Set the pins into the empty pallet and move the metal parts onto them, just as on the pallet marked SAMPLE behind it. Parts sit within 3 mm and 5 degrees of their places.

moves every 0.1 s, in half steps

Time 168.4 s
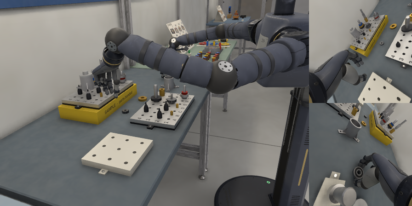C523 R514617636500600500439500421046t515516625i523577626m506577625r490540566l479539560e601551643 L457573454500600500561500421031t515477624i524431625m506430625r490460566l478461559e542550414

Rt500504500i500496500m500496500r500501500l500501500
R500504500t500505500i500495500m500496500
Ri500496500m500496500r500500501l500500501
Rt500505500i500495500m500496500
Rt500502499i500499500m499500500
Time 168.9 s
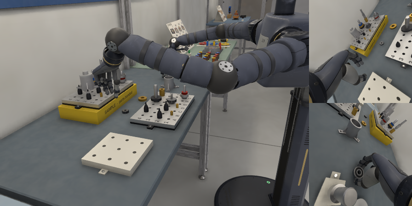C523 R514617636500600500439500421038t515519625i523573625m506572625r490541566l479540560e601551643 L457573454500600500561500421031t515477624i524431625m506430625r490460566l478461559e542550414

Rt501507499i500498500m500499500r500500499l500500499
Rt501512498i500496499m500497499r500500497l501500497
Rm500496499
Rt501512498i499495499m500495499r500500497l501501497
Rt501511498r500500497l501500498
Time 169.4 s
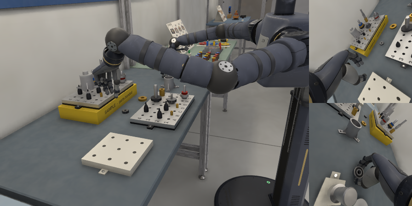C523 R514617636500600500439500421036t515521624i524572625m506572625r490540563l479540556e601551643 L457573454500600500561500421031t515477624i524431625m506430625r490460566l478461559e542550414

Rl500500498
Rr500500497l500500498
hold
R500500500r500501497l500501498
R501484499
R503464492500498500500
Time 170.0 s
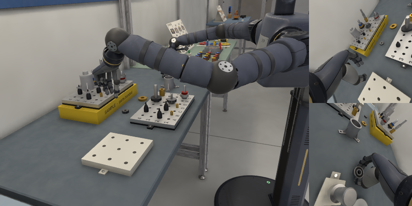C523 R514616636500600500439500421036t515521624i523572625m506572625r490541558l478541553e602551643 L457573454500600500561500421031t515477624i524431625m506430625r490460566l478461559e542550414

R514444468r500501498l500501498
R527436443500496500500
R536446424500494500500
R540464410500494500500i500494499r499502499
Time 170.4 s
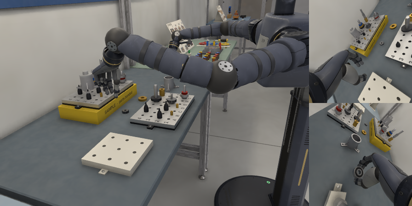C523 R520604625500600501441501419036t515521624i523572625m506572625r490542556l478542551e609547646 L457573454500600500561500421031t515477624i524431625m506430625r490460566l478461559e542550414

R540476404
R537482401499496499500
R535484398497494500500
R532482398499494501500
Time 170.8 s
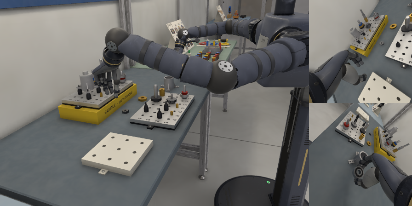C523 R528600603500600500444500417036t515521624i524572625m506572625r490543556l478542551e614545647 L457573454500600500561500421031t515477624i524431625m506430625r490460566l478461559e542550414

R526482398500496500500e489492499
R519482396499496499500e472492496
R512482394499494499500e458498492
R506484394500494500500e445502487
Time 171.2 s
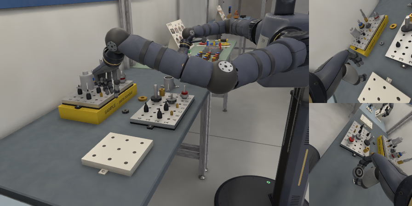C523 R533596580500600501447501415036t515521624i524572625m506572625r490543556l478542551e609544646 L457573454500600500561500421031t515477624i524431625m506430625r490460566l478461559e542550414

R502484395500496500500e436498483
R498482394497496500500
R495482394499494501500
R491482395500494500500
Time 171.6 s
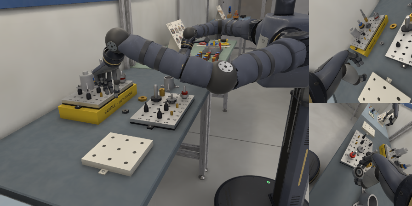C523 R533592557500600500451500413036t515521624i524572625m506572625r490543556l478542551e592544640 L457573454500600500561500421031t515477624i524431625m506430625r490460566l478461559e542550414

R488488397500496500500
R488494406500496500500e420496448
R492504432e444496462
R496514460499498501500e469504474
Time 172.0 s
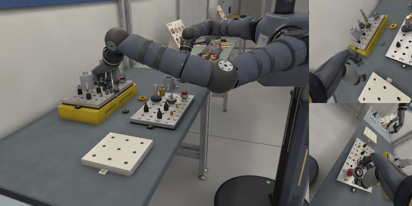C523 R530591537500600501453501412036t515521624i524572625m506572625r490543556l478542551e575543630 L457573453500600500561500421031t515477624i524431625m506430625r490460566l478461559e542550414

R499510484e489508491
Re499498499
hold
R500498500
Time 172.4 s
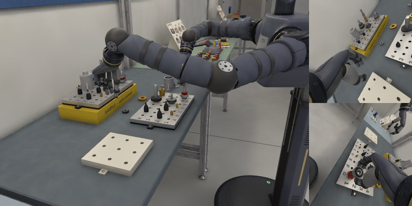C523 R530593535500600500454500411036t515521624i524572625m506572625r490543556l478542551e574544629 L457573454500600500561500421031t515477624i524431625m506430625r490460566l478461559e542550414

hold
hold
R501506501
R501514501499500501500
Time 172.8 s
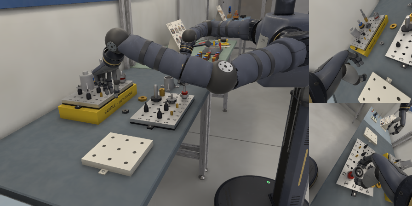C523 R530593535500600500454500411036t515521624i524572625m506572625r490543556l478542551e574544629 L457573454500600500561500421031t515477624i524431625m506430625r490460566l478461559e542550414

R503520500
R503524500
R500530500
R500536500t501508499i499496500m500496499
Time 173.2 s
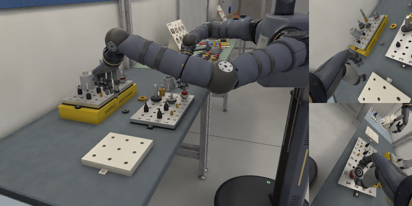C523 R530599535499600500454499411036t515521624i524572625m506572625r490543556l478542551e575547629 L457573454500600500561500421031t515477624i524431625m506430625r490460566l478461559e542550414

R500528500t500503500i500499500m500499500
R500516500t500499500i500501500m500501500
Rt500498500i500502500m500502500
Rt500497500i500503500m500504500
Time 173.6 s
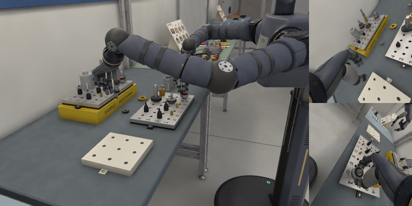C523 R530603535499600500454499411039t515519625i524574626m506573626r490543556l478542551e575550629 L457573454500600500561500421031t515477624i524431625m506430625r490460566l478461559e542550414

Rt500496500i500504500m500505500
Rt500495500i500505500m500506500r500498504l500498504
Rl500499503
Rt500498500r500498507l501498506
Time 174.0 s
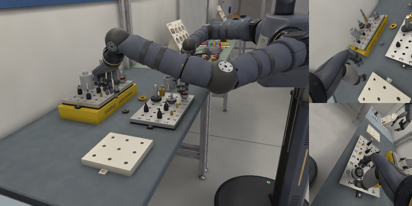C523 R530603535499600500454499411050t515514625i524579626m506580626r490541559l478540553e575550629 L457573454500600500561500421031t515477624i524431625m506430625r490460566l478461559e542550414

R500496500r500500504l501500503
R500480500r500500504l500500503
R497462503t500498500i500503500m500502500l500500502
R482456519r500500502
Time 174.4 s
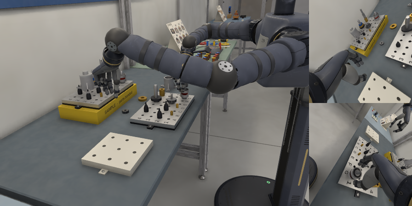C523 R530599535499600500454499411052t515513625i524580626m506581626r490541564l478540558e575548629 L457573454500600500561500421031t515477624i524431625m506430625r490460566l478461559e542550414

R461462538500498500500r500500502
R441484551500496500500l501500501
R426506559500496500500r500499501e500500500
R417518554501496499500
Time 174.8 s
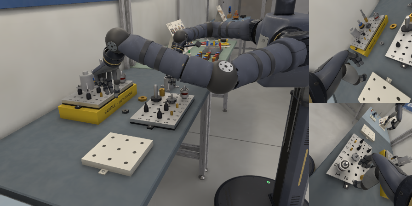C523 R518595545499600500456499410055t515512625i524582626m506582626r490541566l479540559e576546630 L457573454500600500561500421031t515477624i524431625m506430625r490460566l478461559e542550414

R412522542500496500500l500499501
R408522527500496500500
R406524512
R404526498501496501500
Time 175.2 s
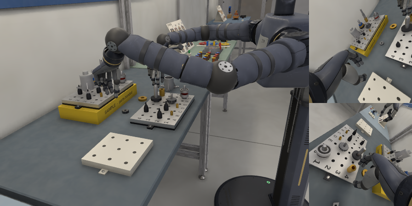C523 R500599552500600500458500409055t515512625i524582626m506582626r490540566l478539560e568550622 L457573454500600500561500421031t515477624i524431625m506430625r490460566l478461559e542550414

R406530488501496501500e443516428
R417536483501498501500e446514425
R433542483501498501500e458518430
R460538488501498501500
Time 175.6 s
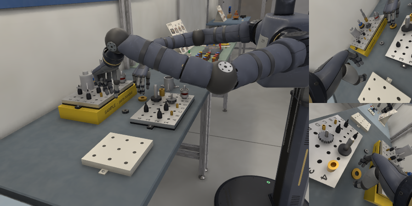C523 R481607549501600500461500408055t515512625i524582626m506582626r490540566l478539560e556554606 L457573454500600500561500421031t515477624i524431625m506430625r490460566l478461559e542550414

R482528495
R497516500
hold
R500500500
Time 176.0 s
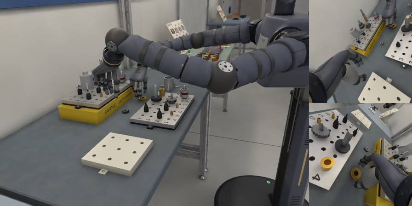C523 R477612548500600500461500408055t515512625i524582626m506582626r490540566l478539560e555556603 L457573454500600500561500421031t515477624i524431625m506430625r490460566l478461559e542550414

hold
R499502499
R500514500
R500526500t500503500i500497500m500497500
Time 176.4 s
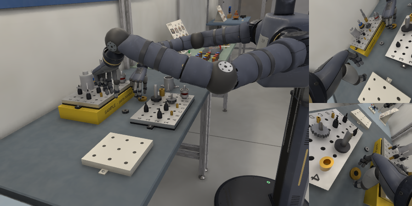C523 R476613548500600500461500408055t515512625i524582626m506582626r490540566l478539560e555557602 L457573454500600500561500421031t515477624i524431625m506430625r490460566l478461559e542550414

R500528500t501505500i499498500l501500499
R500522500t500503500i500497500l501500500
Rt500504500i500498500m500498500l500500499
R501504501t500499500m499500500l500501500
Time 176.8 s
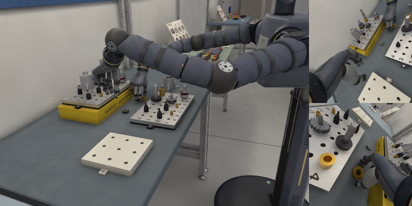C523 R476617548500600500461500408049t515515625i524579626m506579625r490540566l479539560e555559601 L457573454500600500561500421031t515477624i524431625m506430625r490460566l478461559e542550414

Rt500503500i500496500m500496500
Rt500505500i500495500m500495500
Ri500494500m500495500
Rt500500499i500494500m500495500
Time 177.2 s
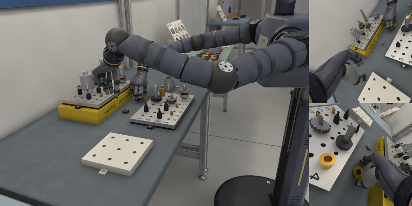C523 R476617548500600500461500408043t515517625i524576626m506575625r490540566l479540559e555559602 L457573454500600500561500421031t515477624i524431625m506430625r490460566l478461559e542550414

Rt500501500i500499500m500499500
Rt501506499i499497499m500498499r500500499l500500499
Rt501512499i499496499m500497499r500500497l500500497
Rt501513498i499495499m500496499
Rr500500497l501501497
